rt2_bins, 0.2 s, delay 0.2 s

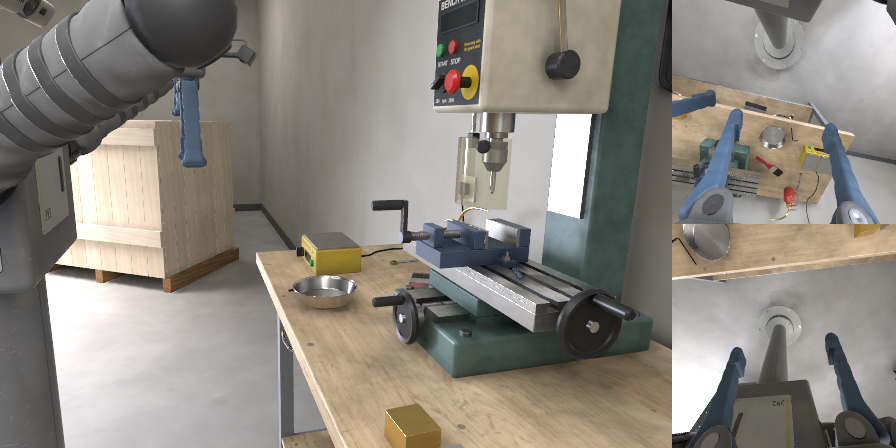R 327 -94 358, 0 0 -100, 5 -100 0, 124. L 316 126 432, 0 0 -100, -5 100 0, 124. Camera 320 -916 418, 28 94 -21, 96 -29 1

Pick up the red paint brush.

0 129 127 127 125 132 113 0 139 129 121 126 123 130 8
